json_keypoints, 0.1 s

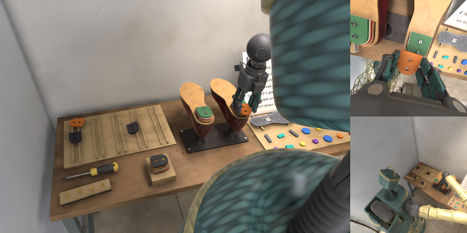R 542 -340 229, 0 0 -100, -19 -98 0, 50. Base. Camera 2 204 822, 66 -32 -67, -41 -91 3
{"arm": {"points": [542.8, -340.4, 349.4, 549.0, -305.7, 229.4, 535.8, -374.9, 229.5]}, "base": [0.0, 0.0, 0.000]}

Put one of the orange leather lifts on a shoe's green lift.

{"arm": {"points": [536.7, -351.4, 348.5, 541.2, -319.5, 228.5, 531.1, -383.3, 228.5]}, "base": [0.2, 0.1, 0.000]}
